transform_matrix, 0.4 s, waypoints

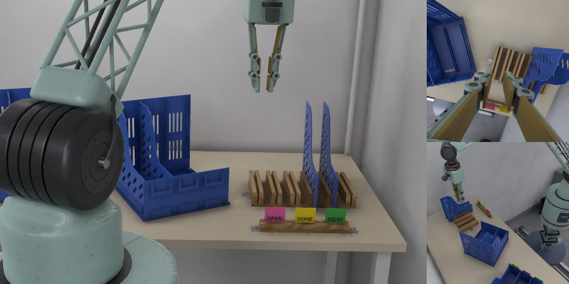R 182 -854 317, 0 1 -100, -74 -67 -1, 24. Base. Camera -585 537 693, 52 -79 -33, -83 -56 3
matrix: 0.673 -0.740 0.004 0.182 -0.740 -0.673 0.013 -0.854 -0.006 -0.012 -1.000 0.317; gripper: 0.024
base: 0.000 0.000 0.000

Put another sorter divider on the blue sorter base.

matrix: 0.571 -0.821 -0.001 0.078 -0.821 -0.571 -0.006 -0.948 0.004 0.004 -1.000 0.299
